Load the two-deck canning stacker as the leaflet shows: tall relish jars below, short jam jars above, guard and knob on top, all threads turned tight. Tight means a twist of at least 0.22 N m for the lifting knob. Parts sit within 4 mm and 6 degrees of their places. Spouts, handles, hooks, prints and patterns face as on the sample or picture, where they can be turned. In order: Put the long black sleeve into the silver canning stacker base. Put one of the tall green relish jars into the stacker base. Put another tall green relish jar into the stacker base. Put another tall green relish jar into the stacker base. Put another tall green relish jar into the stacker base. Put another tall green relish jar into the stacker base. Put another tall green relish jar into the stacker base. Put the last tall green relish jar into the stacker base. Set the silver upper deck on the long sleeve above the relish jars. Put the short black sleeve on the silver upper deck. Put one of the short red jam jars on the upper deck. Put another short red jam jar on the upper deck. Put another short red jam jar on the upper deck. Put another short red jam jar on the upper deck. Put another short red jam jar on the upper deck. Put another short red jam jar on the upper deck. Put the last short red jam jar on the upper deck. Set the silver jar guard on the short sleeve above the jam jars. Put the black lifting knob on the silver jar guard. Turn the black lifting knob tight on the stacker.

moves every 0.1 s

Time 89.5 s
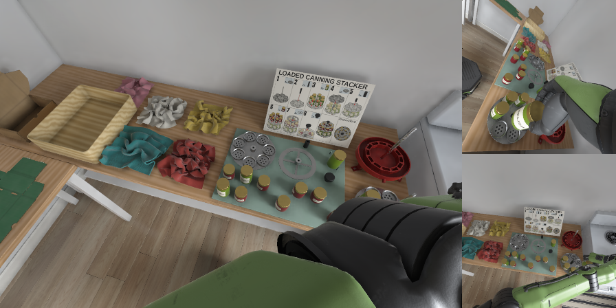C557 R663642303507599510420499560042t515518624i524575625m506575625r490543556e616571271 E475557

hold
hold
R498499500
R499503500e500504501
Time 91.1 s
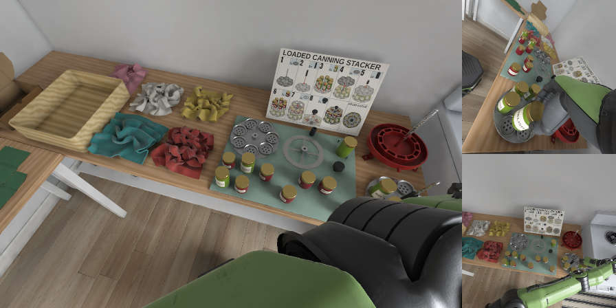C557 R663642303507599510420499560042t515518624i523575626m507575625r490543556e616571271 E475557

hold
hold
hold
R499506500499503500500
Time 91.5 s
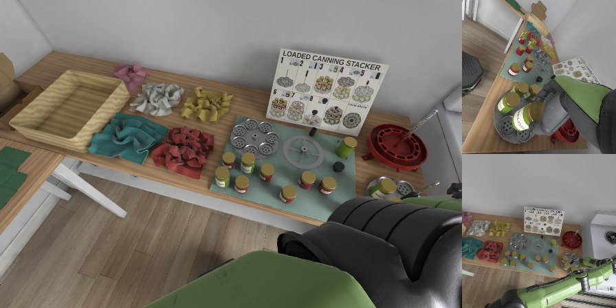C557 R663642303507599510420499560042t515518624i523575626m507575625r490543556e617571271 E475557

R498514500499506500500
R498522500500510500500
R499527500500513500500
R500530500500515500500
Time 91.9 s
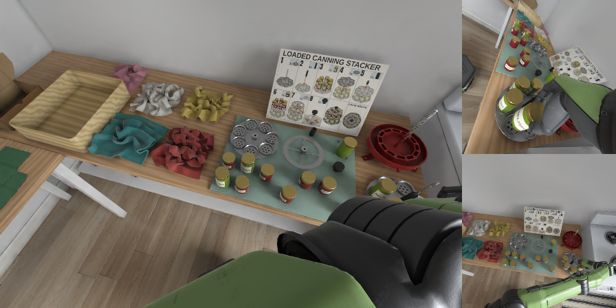C557 R662652303508599508430500572042t515518624i523575626m507575625r490543556e616574268 E475557

R500530500500516500500
R500526500500514500500
R500520500500511500500
R500514500500508500500
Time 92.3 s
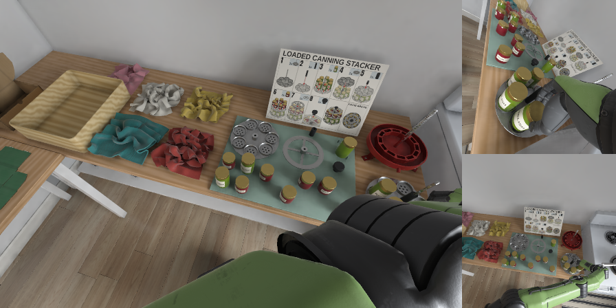C557 R662662303509599506445500584042t515518624i523575626m507575625r490543556e615578265 E475557

R500511500500507500500
R500509500500506500500
R500507500500504500500t501514498i499493499m500494498
R500503500t500505500i500498500m500498500
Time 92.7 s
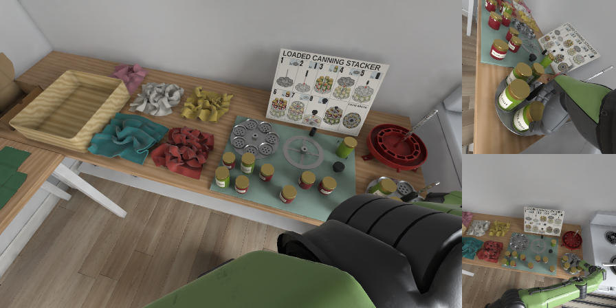C557 R662666303510599506451500587043t515518624i523575626m507575625r490543556e615580264 E475557

Rt500499500i500501500m500501500
R500500500500500500500t500498500i500502500m500502500
Rt500497500i500503500m500503500
Rt500496500i500504500m500504500
Rt500494500i500506500m500506500r500498504
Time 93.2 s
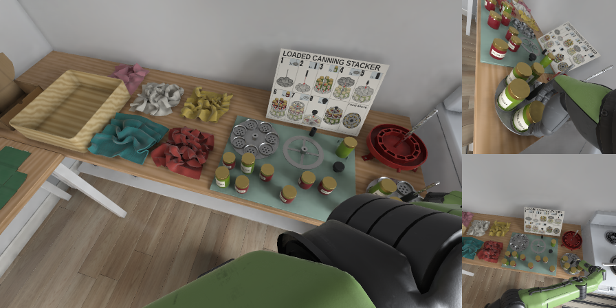C557 R663666303510599506451500587051t515513625i524579626m507580626r490543556e615580264 E475557

Rt500496500r500499505
Rm500502500r500499505
Rr500499505
Rr500499505
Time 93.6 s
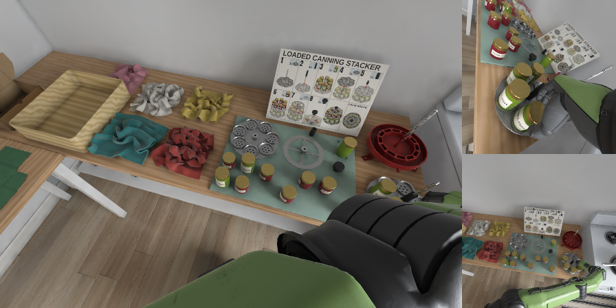C557 R663666303510599506451500587058t515510625i524583626m507583626r490541563e615580264 E475557

Rr500499504
Rt500501500
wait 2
R500495500500497500500
R500490500500494500500t500498500i500501500m500502500
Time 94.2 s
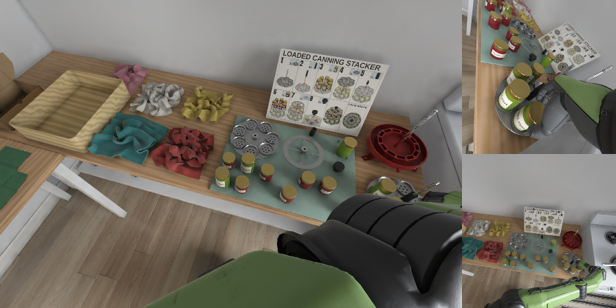C557 R662665303510599506450500587057t515511625i524583626m507583626r490540566e615580264 E475557

R501481499500490500500
R501474497499487501500
R499464493498485504500
R493457492496485508500
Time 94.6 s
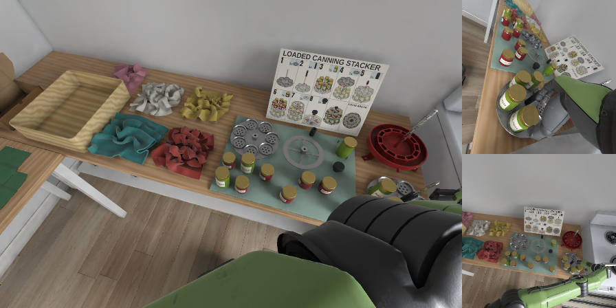C557 R663655302507600506436500577060t515509625i524584626m507585626r490540566e616575267 E475557

R483461501496488513500
R472471515496491516500
R466483529499493516500
R463492536501495514500
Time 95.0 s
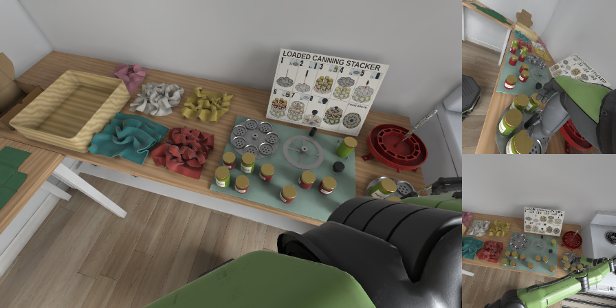C557 R652642306487599502427489567061t515509625i524584626m507585626r490540566e617571273 E475557

R462500539503496512500
R461502538504496511500
R460506537505497510500
R461508537506498509500
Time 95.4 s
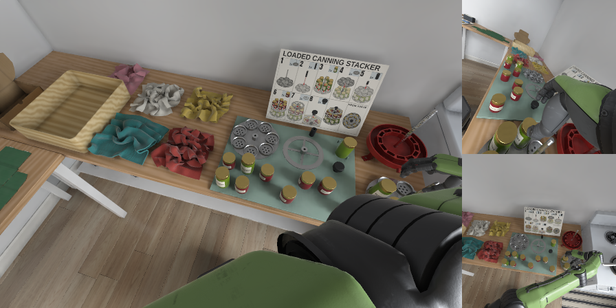C557 R636643322472596506426474562061t515509625i524584626m507585626r490540566e615570278 E475557

R461511537507499507500
R462513537507500506500
R463514537508502504500
R464515537509504502500
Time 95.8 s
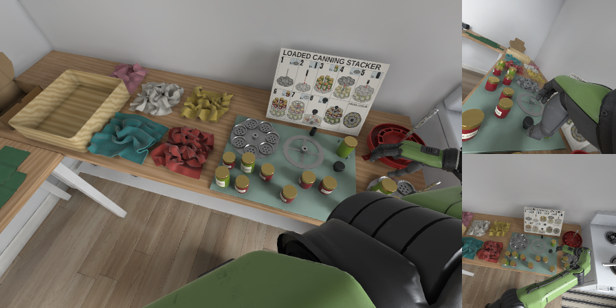C557 R620647338463592515429462559061t515509625i524584626m507585626r490540566e614572280 E475557

R463516536509506501500
R462517536509507500500
R462518536509509499500
R462517536509510498500
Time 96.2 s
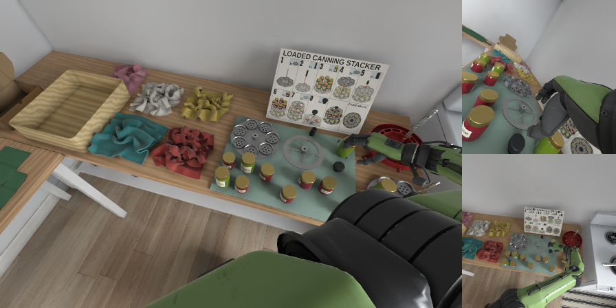C557 R604654354465589529435455560061t515509625i524584626m507585626r490540566e613578279 E475557

R461517536509511498500
R460516535508513497500
R459514534506514496500
R458512532505515496500
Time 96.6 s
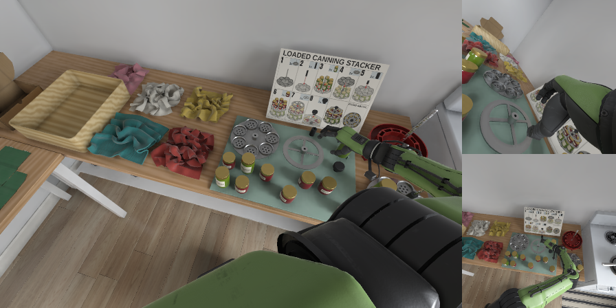C557 R588661369475586544444450566061t515509625i524584626m507585626r490540566e609587277 E475557

R457509528504515496500
R458507524502515496500
R459503520501515495500
R459500516499515496500
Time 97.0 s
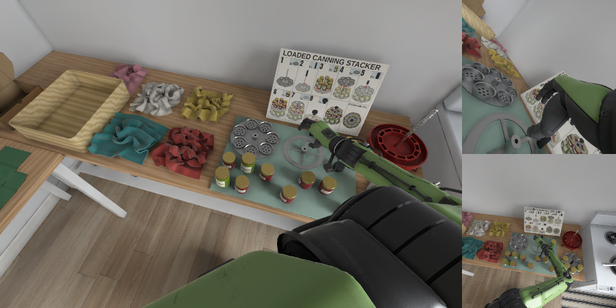C557 R571663379491586551456451575061t515509625i524584626m507585626r490540566e602599275 E475557

R460497512497514496500
R460495507496513496500
R461492503494512496500
R461490498493511497500
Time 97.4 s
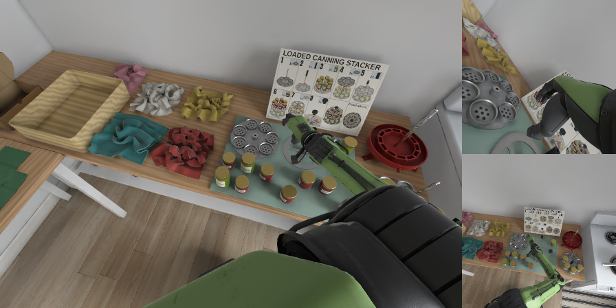C557 R555661383505588547469457585061t515509625i524584626m507585626r490540566e592610275 E475557

R461488493491510497500
R462486488490509497500
R461484483489507497500
R462484478487506498500
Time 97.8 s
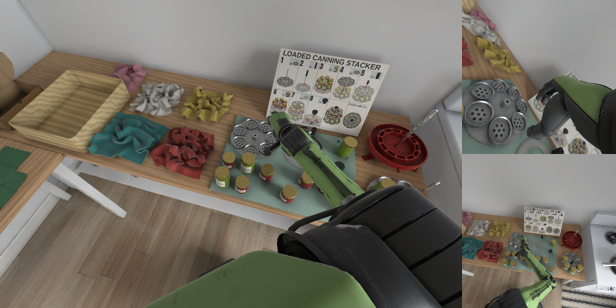C557 R540655378513593533478470593061t515509625i524584626m507585626r490540566e578620277 E475557

R462484472486504498500
R462484468484502499500
R463488466484500499500
R466494466484498500500
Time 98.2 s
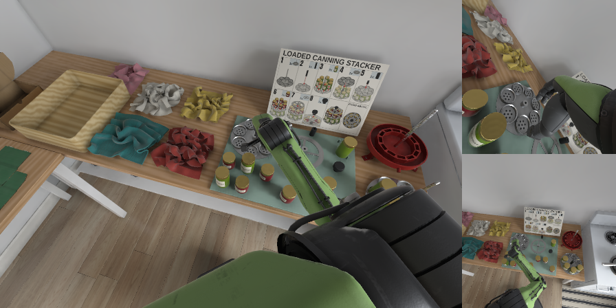C557 R525649365516598513481490598061t515509625i524584626m507585626r490540566e562627278 E475557

R472504471487496500500
R480512479490495500500
R488515488494496500500
R494513495497498500500
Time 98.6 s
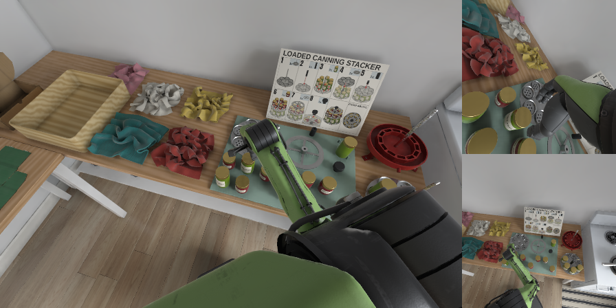C557 R516652356516599500476504597061t515509625i524584626m507585626r490540566e552631275 E475557

R498508499
hold
hold
hold
R501505500
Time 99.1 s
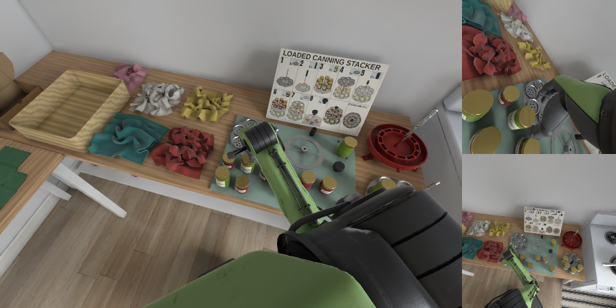C557 R515654355516599499475505597061t515509625i524584626m507585626r490540566e551631274 E475557

R501511501
R501518501500499500500
R501521500500498500500
R501520499500498500500
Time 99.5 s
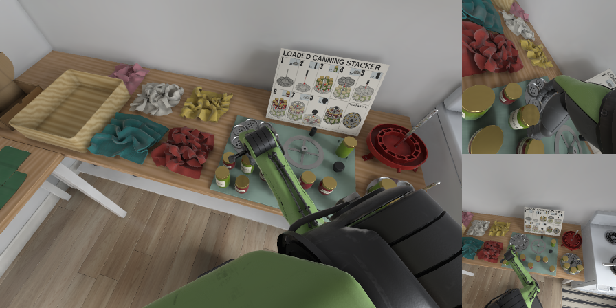C557 R516661355516599499474505596061t515509625i524584626m507585626r490540566e552631272 E475557

R500517500500498500500
R499512500
R499509500
R500504500
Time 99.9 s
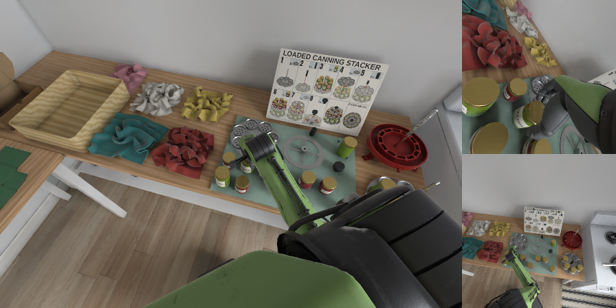C557 R516666355516599499472505596061t515509625i524584626m507585626r490540566e552632270 E475557

hold
hold
Rt500504500i500496500m499495500
hold
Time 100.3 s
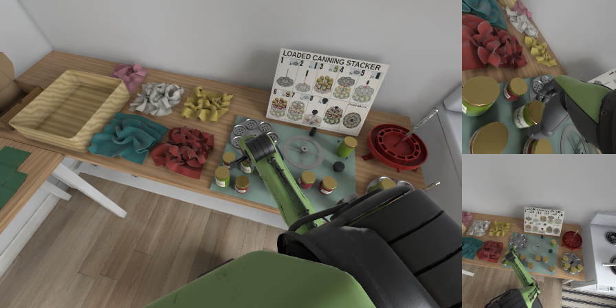C557 R516667355516599499472505596057t515510625i524582626m506582626r490540566e552632270 E475557

Rt500504500m500495500
Rt500504500i500495500m500495500
Rt500504500i500494500m500494500
Rt500504500m500494500
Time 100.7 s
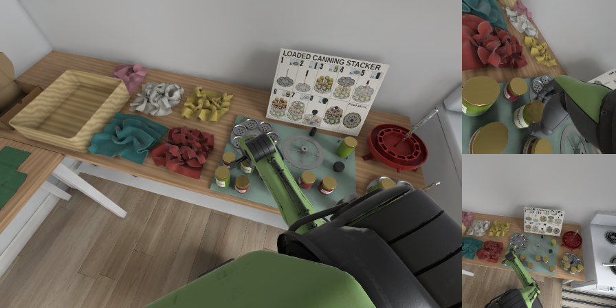C557 R516667355516599499472505596046t515515625i524576626m506576626r490540566e552632270 E475557

Rt500504500m500494500
Rt500503499i500497499m500498499
Rt501510499i499494499m500496499r500500498
Rt501516497i499491498m500493497r500500497
Rt501518497m500492497
Rt501518497i499489498m500490497r500500497
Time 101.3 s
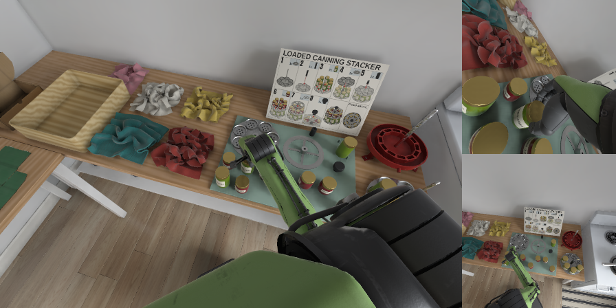C557 R516667355516599499472505596043t515517624i524575625m506574625r490540563e552632270 E475557

Rr500500497
hold
Rm500491498r500501497
R500496500
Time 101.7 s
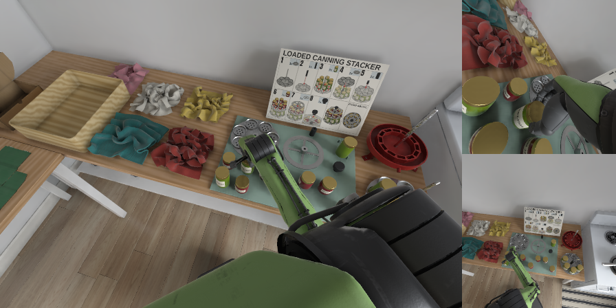C557 R516667355516599499472505596043t515517624i524574625m506574625r490541559e552632270 E475557

R500489500
R501478501501502500500r500501497
R502466503502504501500
R510461508504507501500
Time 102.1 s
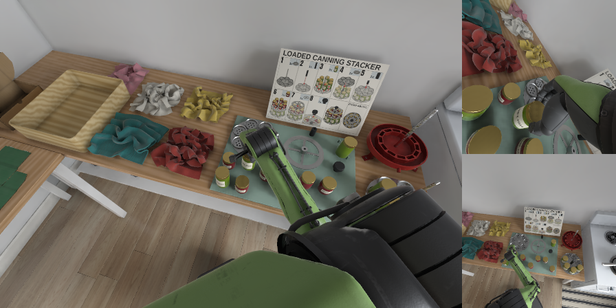C557 R517657356515599501476503597043t515516624i524574625m507574625r490542556e553631273 E475557

R522462515506511500500
R534472521508512499500
R542482525510512499500
R546491527511510498500
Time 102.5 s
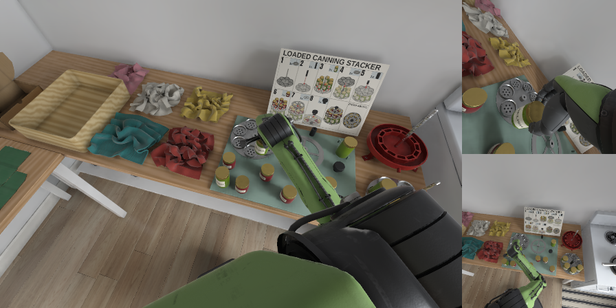C557 R531647365517598510493491599043t515516624i524574625m507574625r490542556e564626279 E475557

R547493528512508498500
R546494528512505498500
R545492528512503498500
R545490528512501498500
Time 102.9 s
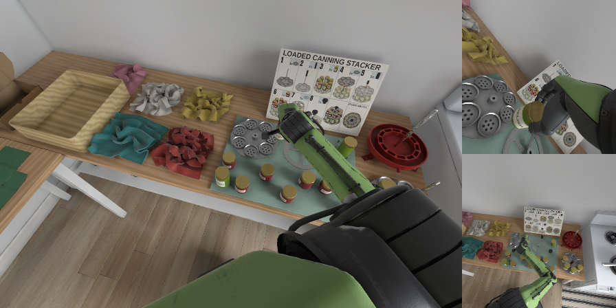C557 R550644378521595525499475597043t515516624i524574625m507574625r490542556e582616282 E475557

R544488529512499498500
R544486529512496499500
R543483529512493499500
R542482527511490500500
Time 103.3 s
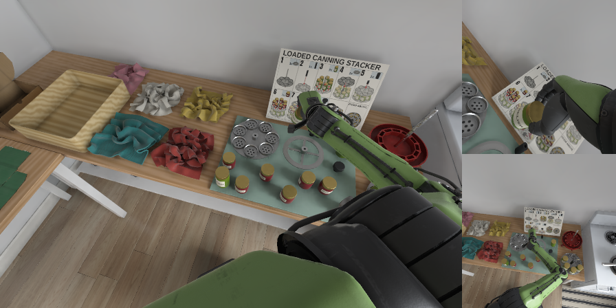C557 R568639390520589542492459591043t515516624i524574625m507574625r490542556e598600284 E475557

R539482525509487500500
R537484520506486500500
R533486515503485500500
R530491508500484501500
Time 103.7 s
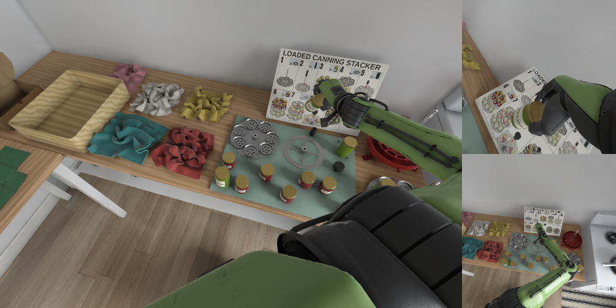C557 R582633398510586551474453584043t515516624i524574625m507574625r490542556e608580288 E475557

R528495501497484501500
R528500494495485502500
R529503487492485502500
R532506480490486501500
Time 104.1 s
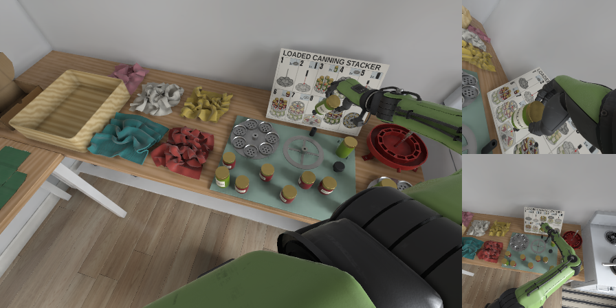C557 R593634396498589545459458581043t515516624i524574625m507574625r490542556e611567291 E475557

R536508474488487500500
R540509471488490499500
R543508471489492498500
R544505472490494496500
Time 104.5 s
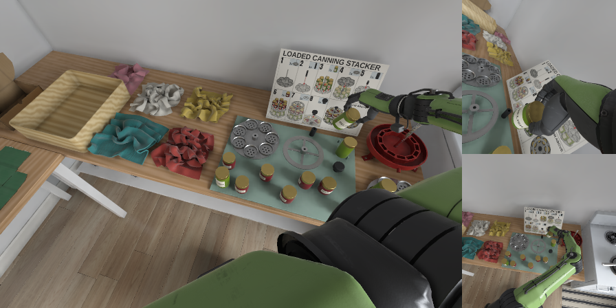C557 R611638382494596528445473579043t515516624i524574625m507574625r490542556e612560293 E475557

R544502472491495495500
R544498472492496494500
R544495471493497494500
R544491471494496494500
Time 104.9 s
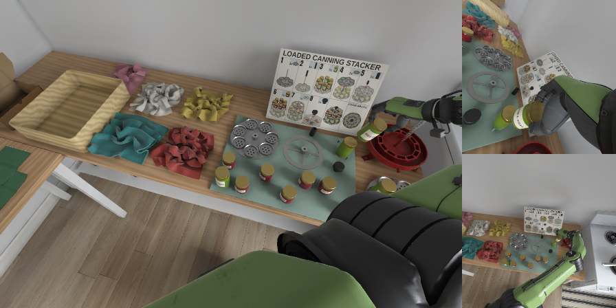C557 R630638370500599517439486578043t515516624i524574625m507574625r490542556e612558294 E475557

R543488470494496494500
R542485470495495494500
R539482469496495493500t502519496i499491498r500501500
R537480466496495494500
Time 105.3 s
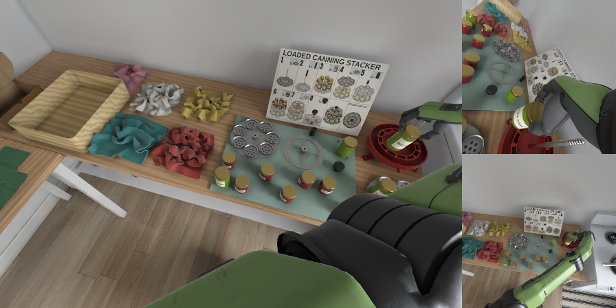C557 R647631357508599511433497574043t515516624i524574625m507574625r490543556e612558293 E475557

R534479463497495495500
R531479461498495496500
R527480461498495496500
R521482464498495497500
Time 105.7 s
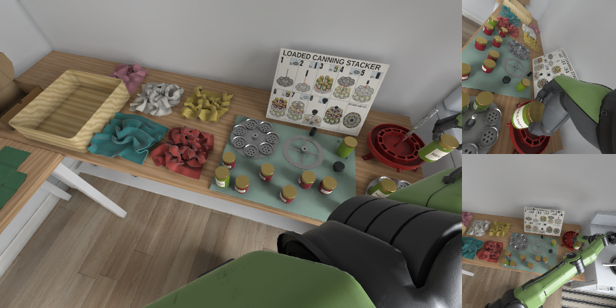C557 R660623342512599509428503569043t515517624i524574625m507574625r490543556e613559291 E475557

R515484469498496498500
R510488476499497499500
R506491484499498499500
R503495491
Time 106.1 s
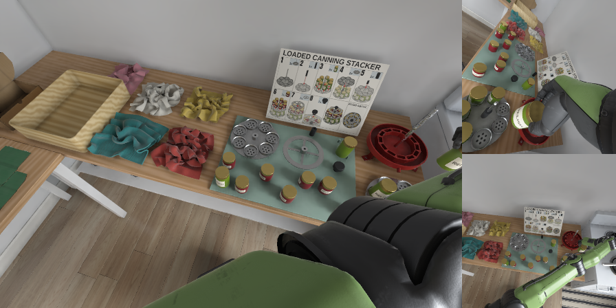C557 R664619333513599508425505566043t515517624i524574625m507574625r490543556e614561289 E475557

hold
hold
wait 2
R499498500
hold
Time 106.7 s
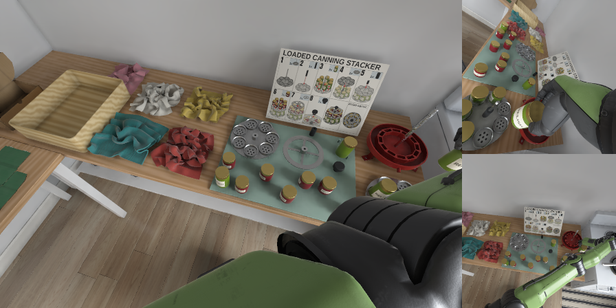C557 R664618332513599508425505566043t515517624i524574625m507574625r490543556e614561288 E475557

hold
hold
R499501500
R499506500e500508500
R499515499e500517500
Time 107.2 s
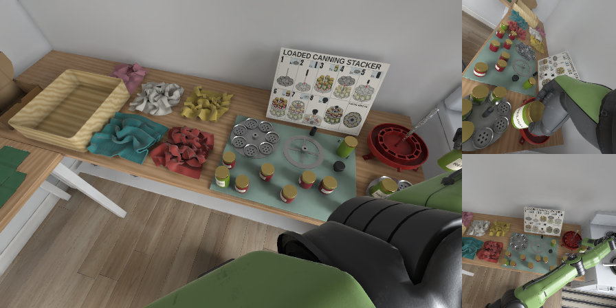C557 R664619333513599508425505566043t515517624i524574625m507574625r490543556e614559289 E475557

R500522499e500522500
R500525500e500522499
R500524500e500522499
R499522500e500522500
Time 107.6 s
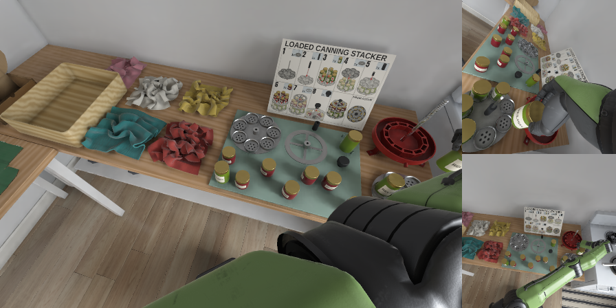C557 R664620333514599508425505566043t515517624i524574625m507574625r490543556e614560288 E475557

R499520500e500522500
R500520500e500522500
R500519500e500522501
R500514500e499521502
